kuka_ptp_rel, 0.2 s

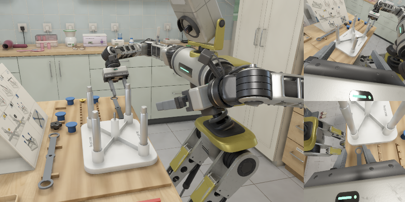R joints 70 87 -70 122 -49 72 -67, 312 -223 134, -11 71 -70, 99 11 -4, 47. L joints 81 125 -67 130 -17 66 -68, 257 286 276, 37 -83 -41, -91 -41 0, 110. Torso joints 327. Base. Camera 507 854 507, -28 -89 -35, -96 30 2

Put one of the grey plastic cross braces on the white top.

R: PTP_REL {A1 1.10, A2 0.49, A3 1.09, A4 1.91, A5 -7.29, A6 3.13, A7 6.16}
